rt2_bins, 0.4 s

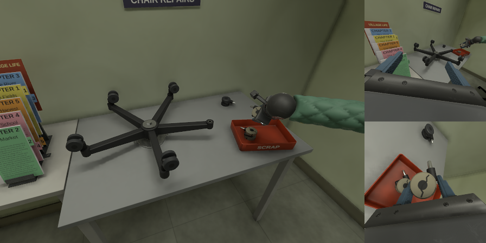R 719 -494 139, 72 -22 -66, 42 -61 67, 57. L 456 487 334, 78 -63 -7, -63 -77 -12, 110. Base. Head -12 37. Camera 140 -18 599, 78 -17 -61, -21 -98 0

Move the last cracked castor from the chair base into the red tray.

0 123 109 122 170 128 87 145 128 128 128 128 128 128 0 128 128 128 128 128
